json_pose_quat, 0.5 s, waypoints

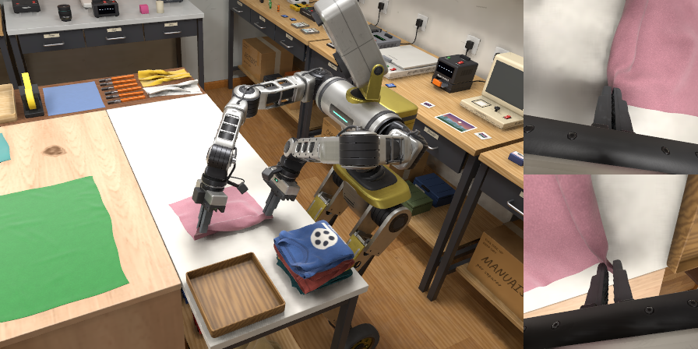R 591 77 909, 32 17 -93, -2 99 17, 9. L 383 75 897, 39 2 -92, 4 -100 0, 2. Base. Camera 905 961 1767, -39 -71 -58, -89 45 5
{"right": {"position": [0.591, 0.077, 0.909], "rotation": [0.164, 0.004, 0.983, 0.086], "gripper": 0.009}, "left": {"position": [0.383, 0.075, 0.897], "rotation": [0.005, -0.980, -0.019, -0.197], "gripper": 0.002}, "base": [0.000, 0.000, 0.000]}

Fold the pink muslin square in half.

{"right": {"position": [0.592, 0.106, 0.906], "rotation": [0.174, -0.019, 0.978, 0.110], "gripper": 0.006}, "left": {"position": [0.384, 0.081, 0.897], "rotation": [0.009, -0.978, -0.039, -0.203], "gripper": 0.000}}
